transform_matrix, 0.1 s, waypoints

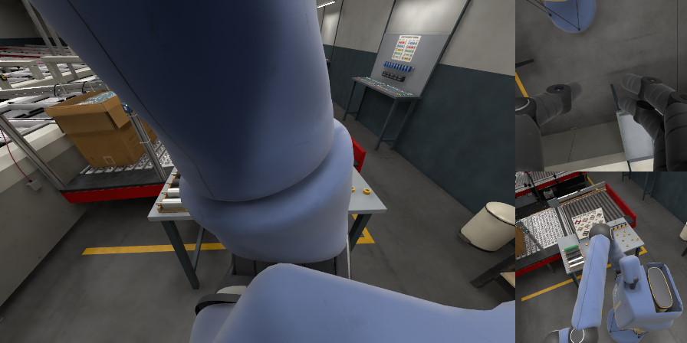R 382 328 686, -3 3 -100, -4 100 3, 47, tips 0 -35 177, 15 34 178, -15 34 178. Base. Head -74 37. Camera 77 -84 653, 22 -77 -60, -96 -28 0
matrix: -0.999 -0.035 -0.032 0.382 -0.036 0.999 0.026 0.328 0.031 0.027 -0.999 0.686; gripper: 0.047; thumb: 0.000 -0.035 0.177; index: 0.015 0.034 0.178; middle: -0.015 0.034 0.178
base: 0.000 0.000 0.000
head: -1.288 0.640

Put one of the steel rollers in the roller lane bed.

matrix: -0.996 -0.060 -0.061 0.386 -0.062 0.997 0.042 0.322 0.059 0.046 -0.997 0.688; thumb: 0.000 -0.036 0.177
base: 0.000 0.000 0.001
head: -1.275 0.642
